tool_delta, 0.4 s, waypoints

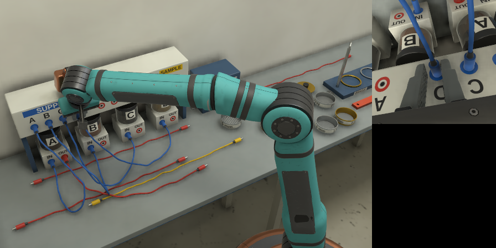R -337 846 984, -25 86 44, -88 0 -48, 20. Camera 1056, 0 67 74, 100 -1 0

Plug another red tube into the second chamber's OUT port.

R536497454502500502500
